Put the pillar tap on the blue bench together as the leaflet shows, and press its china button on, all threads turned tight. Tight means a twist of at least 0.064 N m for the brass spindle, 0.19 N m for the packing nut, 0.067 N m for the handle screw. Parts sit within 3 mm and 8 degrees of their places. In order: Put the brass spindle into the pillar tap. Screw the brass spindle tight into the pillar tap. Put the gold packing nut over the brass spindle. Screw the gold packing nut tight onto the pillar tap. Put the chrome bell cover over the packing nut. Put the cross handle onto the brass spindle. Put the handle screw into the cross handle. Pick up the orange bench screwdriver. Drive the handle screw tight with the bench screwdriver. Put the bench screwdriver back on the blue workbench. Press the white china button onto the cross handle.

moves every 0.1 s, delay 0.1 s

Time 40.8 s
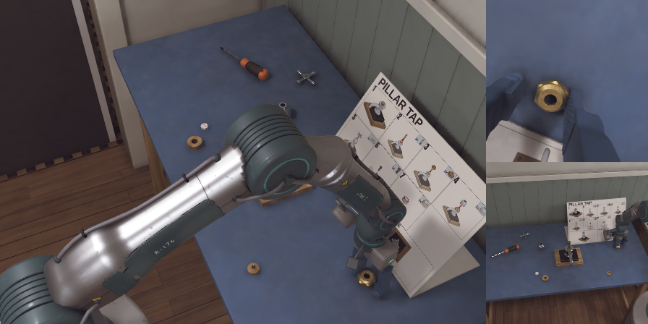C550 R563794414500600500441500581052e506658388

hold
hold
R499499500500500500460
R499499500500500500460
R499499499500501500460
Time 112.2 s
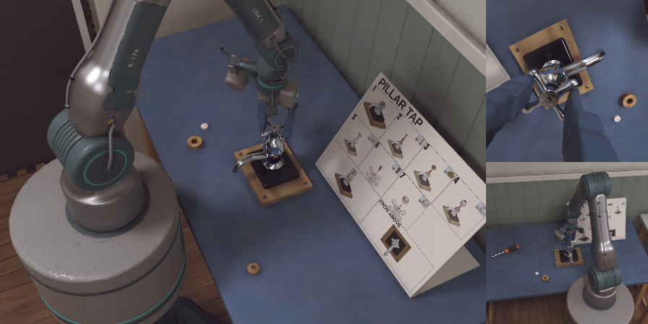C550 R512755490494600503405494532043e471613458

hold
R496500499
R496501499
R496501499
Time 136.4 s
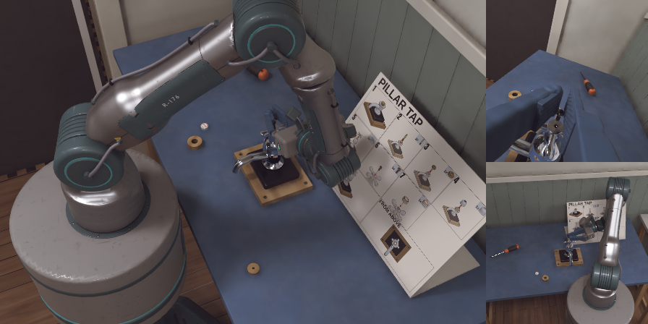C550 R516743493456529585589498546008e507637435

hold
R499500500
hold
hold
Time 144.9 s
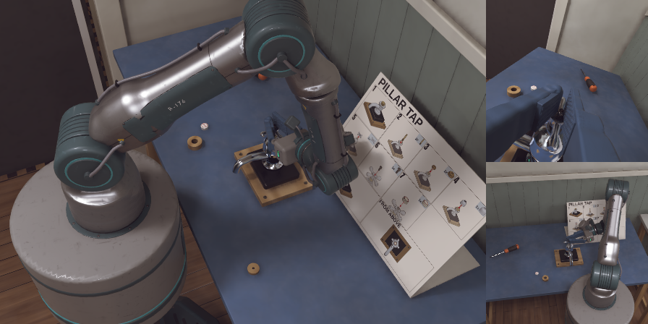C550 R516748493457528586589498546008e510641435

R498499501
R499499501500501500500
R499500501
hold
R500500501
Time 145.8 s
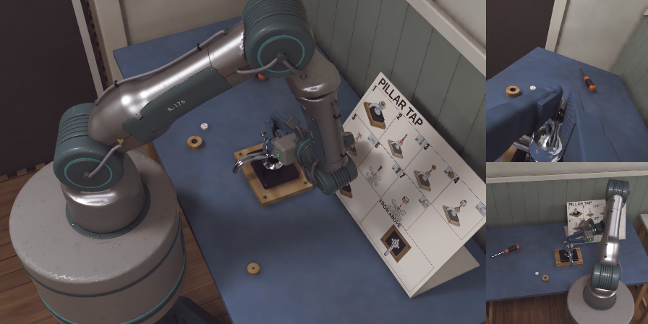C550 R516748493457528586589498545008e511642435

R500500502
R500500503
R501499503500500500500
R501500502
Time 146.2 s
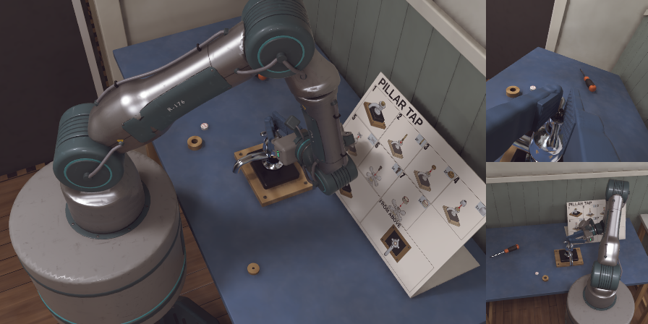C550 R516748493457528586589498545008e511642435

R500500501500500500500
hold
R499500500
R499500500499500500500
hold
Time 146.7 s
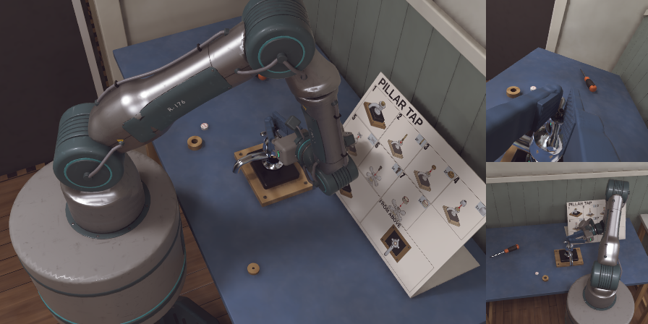C550 R516748493457528586589499545008e511642435

hold
hold
R499499500
hold
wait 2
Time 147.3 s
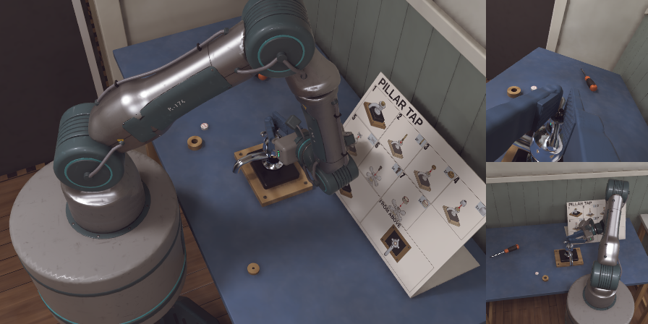C550 R516748493457528586589499545008e511642435

hold
R499499500500500500507
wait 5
R499498501
R499495501
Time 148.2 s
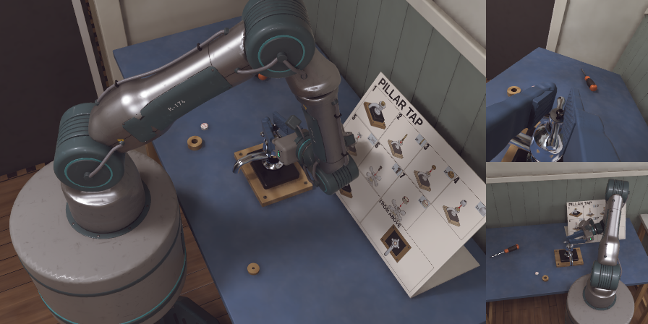C550 R516748493457528586589499545015e511642435

R499491501
R499485504
R499480509
R497481522
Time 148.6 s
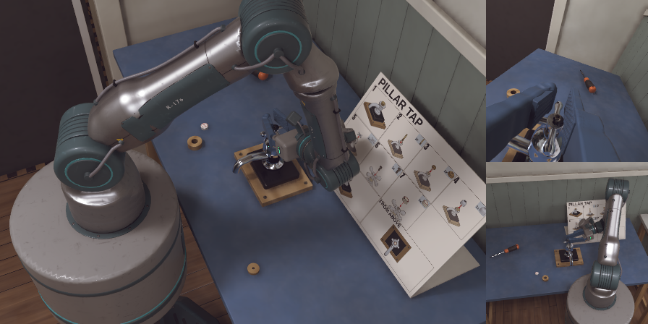C550 R516745494457528586589499545015e509639435

R497485535
R497491547
R496496554
R496500558
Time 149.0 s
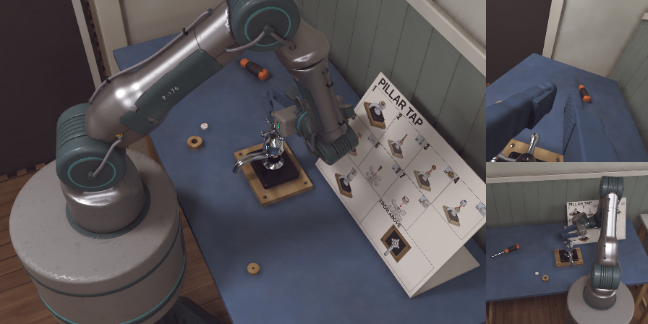C550 R516739508456529585589500546015e504635444

R496502558
R496505557
R496509556500500499500
R497512556499498499500
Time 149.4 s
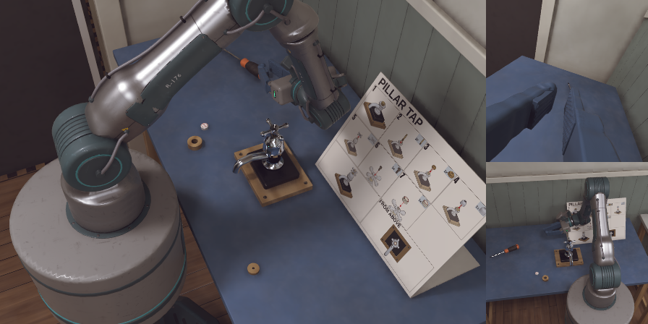C550 R515740533456529585589500546015e502638460

R496514555498496498500
R496517554498494497500
R496520552498493497500
R496525550499493497500
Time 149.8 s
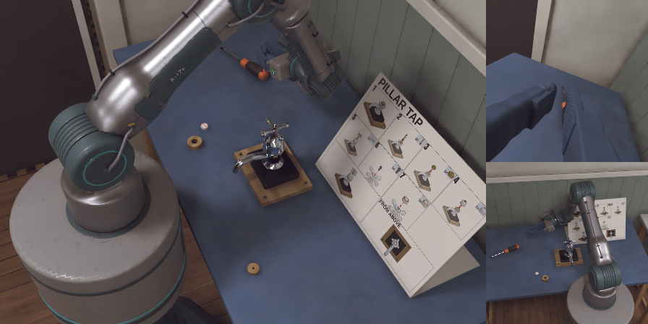C550 R513746558451532581585499552015e501647476

R496529548500494497500
R497534544501494498500
R497539539502494499500
R497542529502495499500
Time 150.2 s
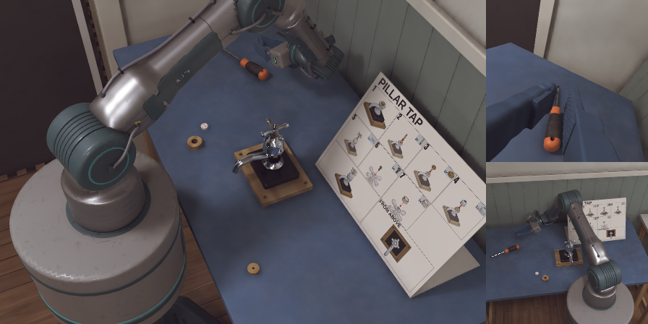C550 R512759579443534574578497562015e501665491

R498541520502496499500
R499533511502497500500
R499526504
R500516500501500500500
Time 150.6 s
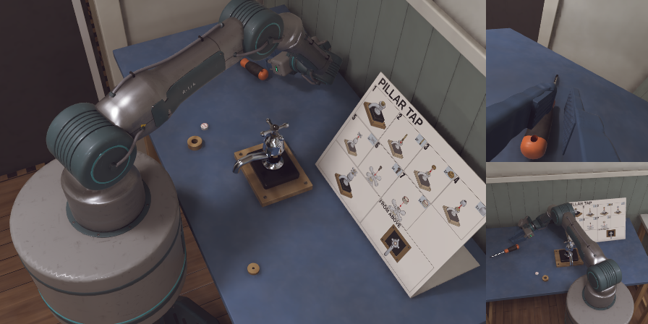C550 R512776590437533570573495568015e502689498

R500509499
hold
R499500498
hold
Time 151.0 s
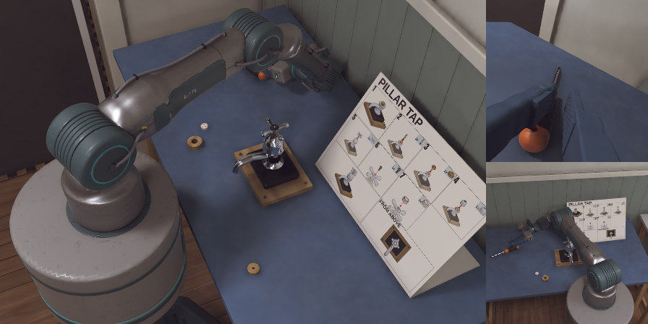C550 R512781590437532570573495568015e502694498

hold
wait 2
R500498498
R500498497
hold
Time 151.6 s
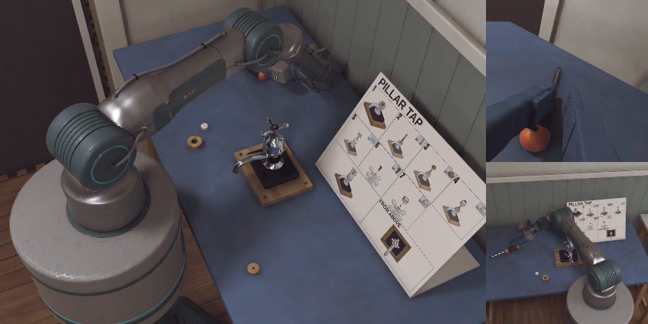C550 R512781590437532570573494568015e502694498

hold
hold
R499499499500499500530
R499501499
R499503498
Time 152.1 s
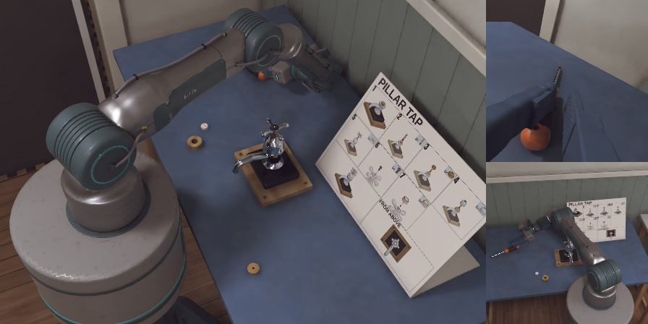C550 R512781590436532570572495569015e502694498

R499504498
R500504499
R500504499
R499504499
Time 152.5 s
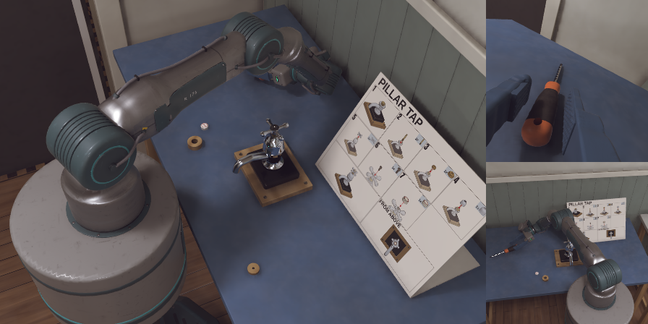C550 R512784590436532570572495569045e503697498

R499504499
R499504498
R499504498
R498504498
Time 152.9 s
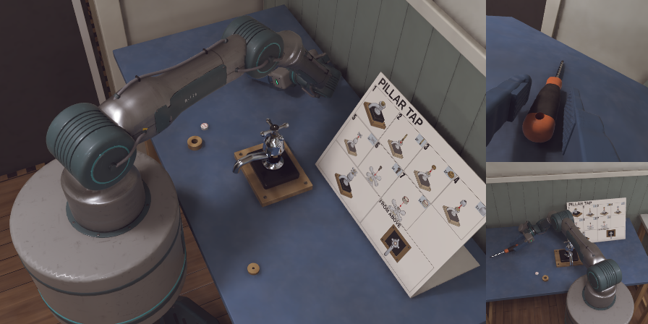C550 R512786590436532570572495569045e503699498

R498503498
R498503497
R498503497
R499504498
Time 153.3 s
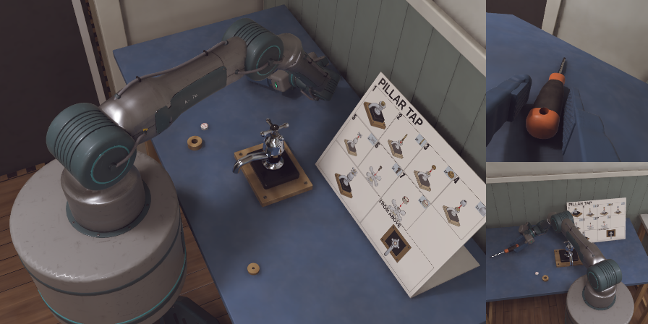C550 R511788589436532570572494569045e503701498

R499504498
R499503498
R499498499
hold
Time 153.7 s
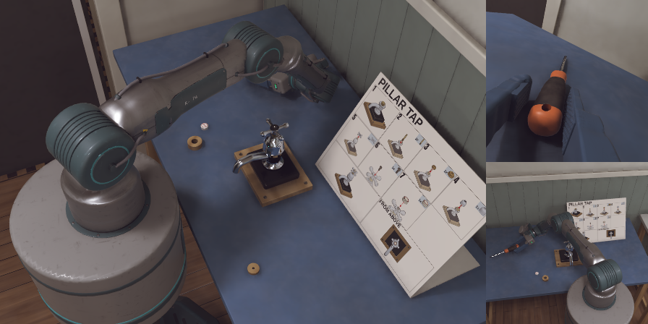C550 R511790589436532570573495569044e503703498

hold
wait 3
R499498498500500500460
R499498498500500500460
R499498498501500499460
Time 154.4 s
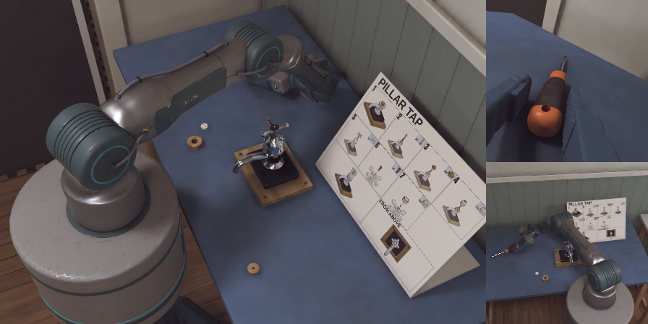C550 R511790589436532570572495569045e503702498

R499498499501500499463
R499498499500500500500
hold
R500497499
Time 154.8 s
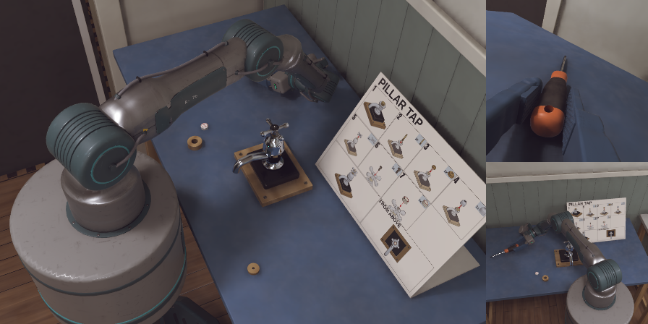C550 R511790589436533570573494569032e503701498

R500492499
R499487498
R499483498
R499483499
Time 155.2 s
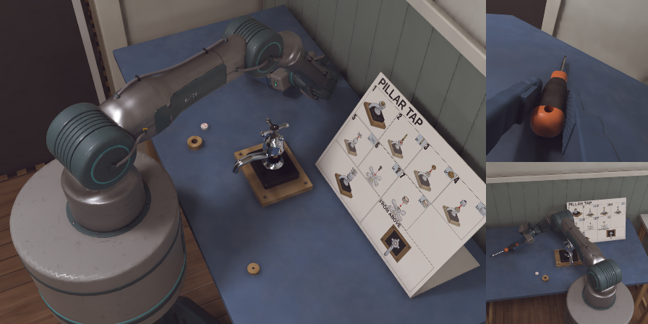C550 R511786589437533570573494568032e503699498

R500487499
R499492499
R499495499
hold
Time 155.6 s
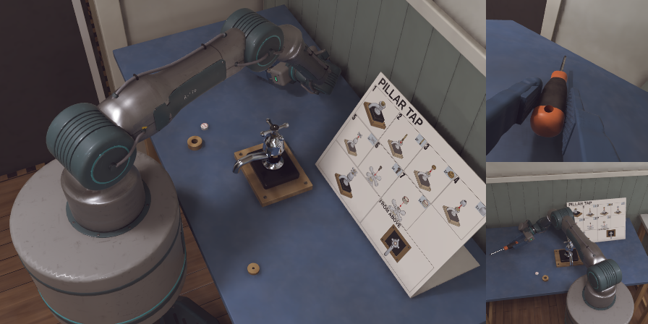C550 R511782589436533570573494569032e502694498

hold
R500494496501499499500
R500489492503498496500
R500479486505495491500
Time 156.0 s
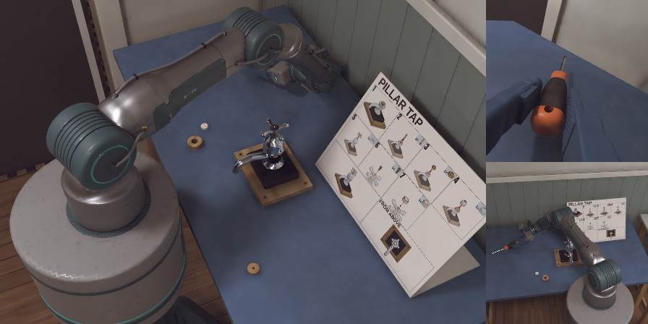C550 R511781588436533570572492569032e503694498

R499471480507492485500
R500461471511488478500
R501455464515484472500
R501452459517479468500
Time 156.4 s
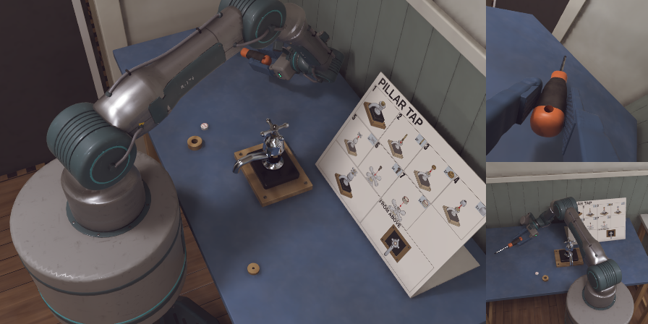C550 R511768579437541566556465575032e502676494

R500453456517476465500
R501455454518473464500
R501457453518470463500
R502460452517467464500
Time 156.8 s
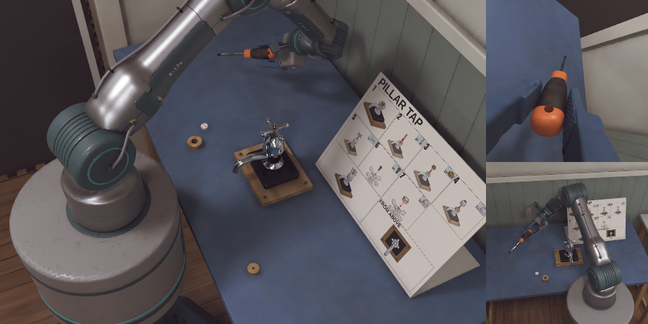C550 R511749560442558557499429571032e496648483

R502461451516465465500
R502463450515463466500
R502464449514462467500
R502465447513460468500
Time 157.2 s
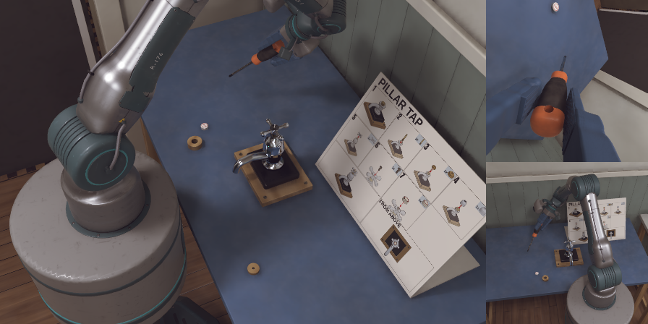C550 R512733539451575544432436535032e485627470

R503466446511459470500
R503467445508459472500
R503468443505460475500
R503469442504461478500
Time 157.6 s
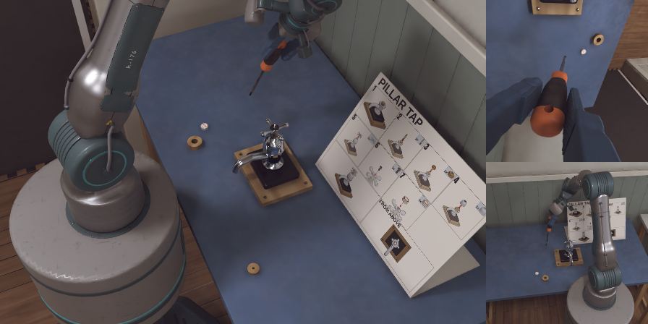C550 R513719516466589531407472476032e470611456

R503471443502464480500
R502476448500470484500
R502482455499476488500
R502492467499483492500
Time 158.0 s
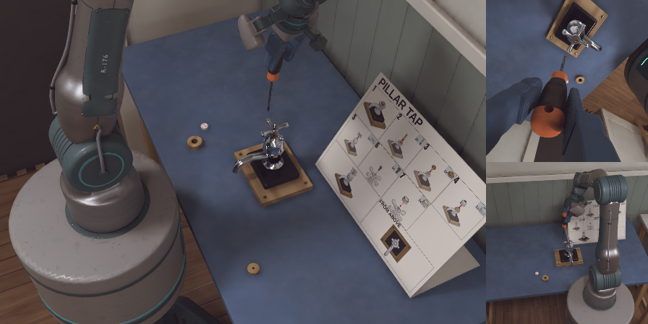C550 R513708493478595520426497433032e454603443

R501500479499490496500
R500504490499495498500
R500505497
R499503499
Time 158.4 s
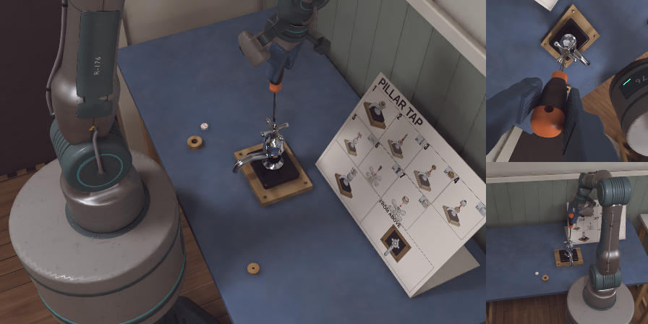C550 R514708485481597517435501424032e450601440

hold
hold
hold
hold
R499499500
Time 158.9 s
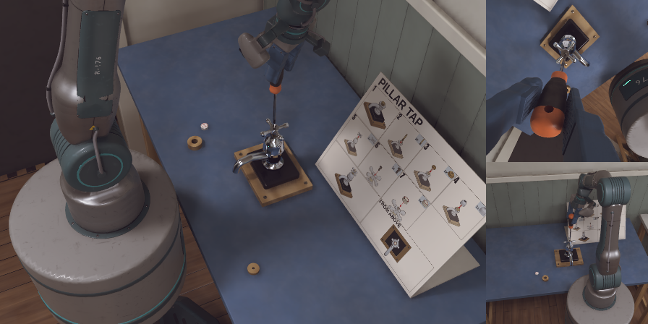C550 R514709485481597516435501424032e450602440

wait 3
R499500500
R500502500
R500504499
R500504499
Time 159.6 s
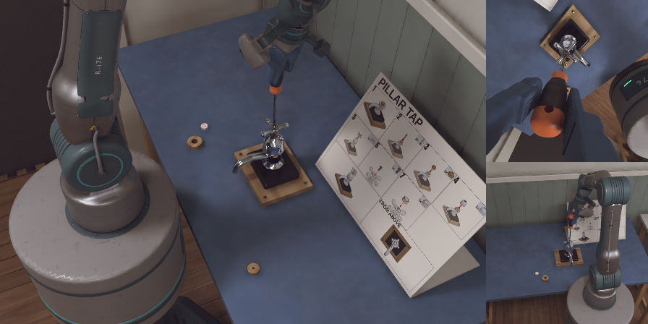C550 R514710485481597516435500424032e451602440

R499504499
R499504499
R499499499
hold
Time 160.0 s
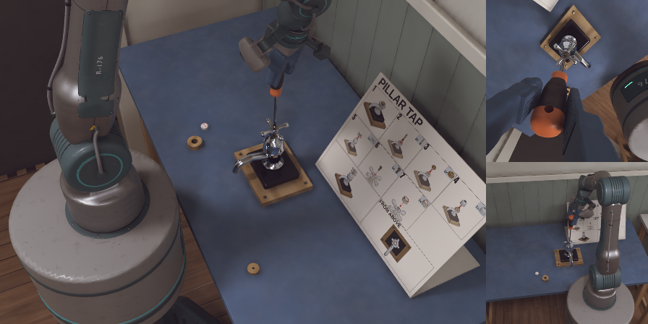C550 R514712485482597517435501424032e452602440

hold
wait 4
R499500499
R498501499500502500500
R498501500500509500500
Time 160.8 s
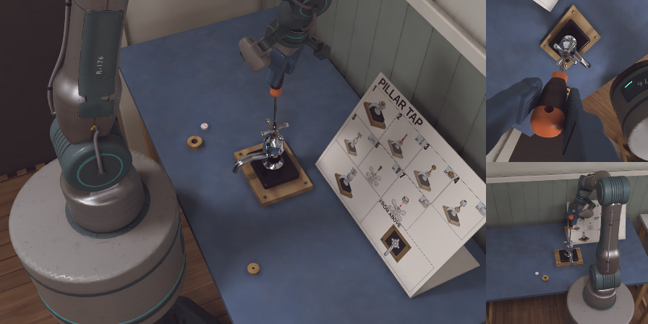C550 R515712485481597517435501424032e452602440

R497501501500518500500
R496501502499529500500
R495501504499539500500
R496500505500547500500
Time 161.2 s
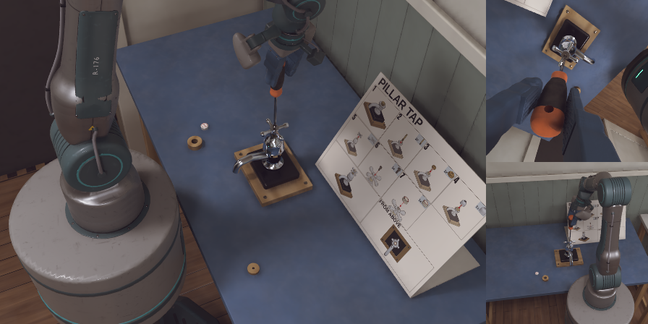C550 R514712486487597521418501443032e448601439

R497500506500551500500
R498500506500552501500
R499500506500550501500
R501500505500547501500
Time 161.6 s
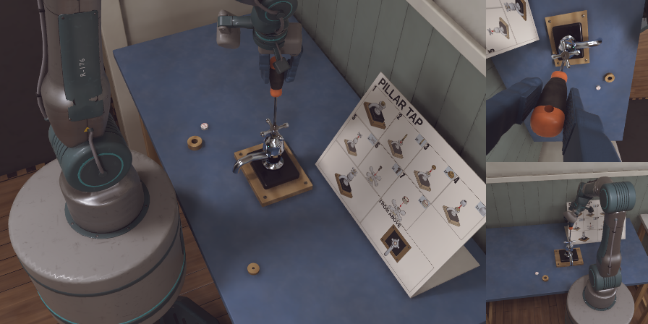C550 R513712489505597525401501514032e439599435

R502500505500544501500
R502500504500543501500
R503500503500543500500
R503500502500544500500
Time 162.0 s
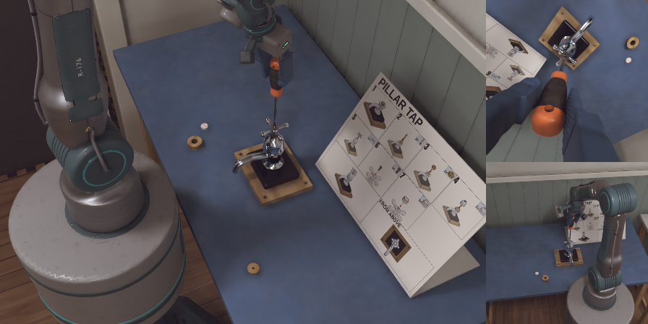C550 R514712491519597517432500574032e436599435

R504500501500545501500
R505500500500546501500
R506500499500548500500
R506500498500551500500
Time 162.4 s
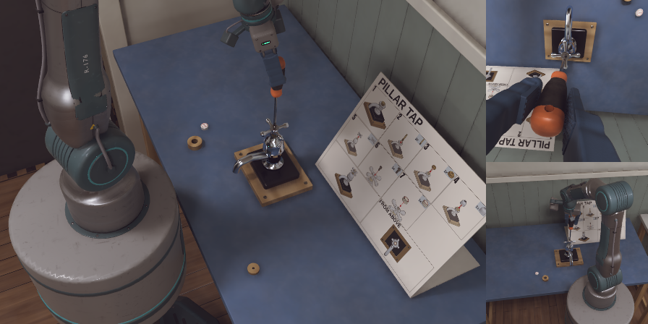C550 R516712493526597502494500600032e439599439

R506500496500553500500
R506500495500554500500
R505500493500555500500
R503500492500554500500
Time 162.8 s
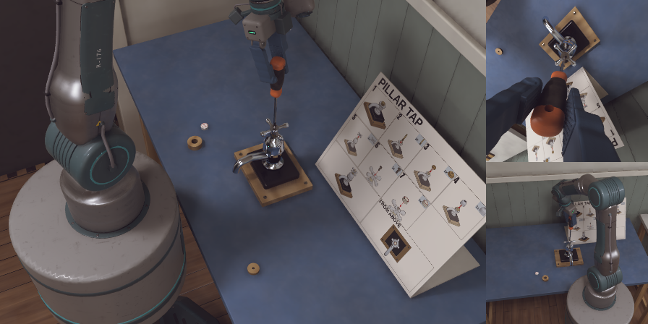C550 R519712492519597484566499575032e446602447

R502500492500554500500
R501500491500554500500
R500500492500550501500
R498500492500543501500
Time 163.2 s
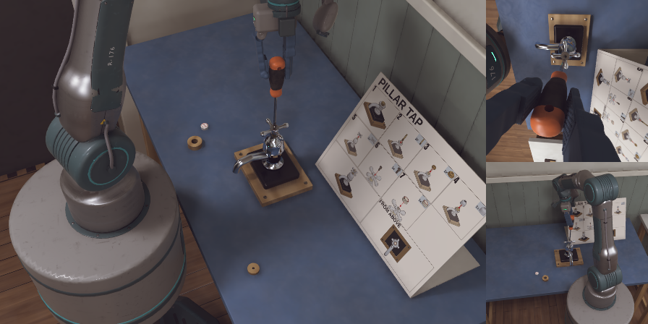C550 R521712489502597476600499503032e455605452

R497500493500538500500
R496500494500536500500
R497500496500528501500
R498500497500513501500
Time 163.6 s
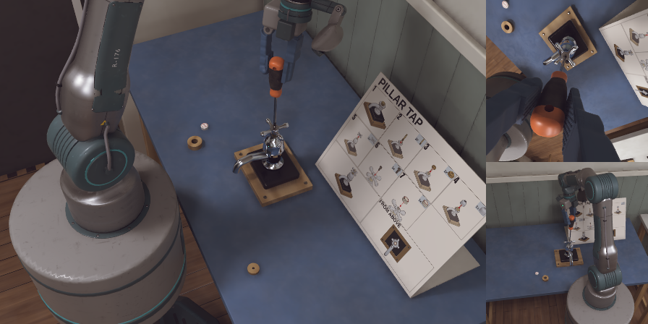C550 R520712486488597480584499445032e459606451

hold
hold
hold
R499496499500497500500
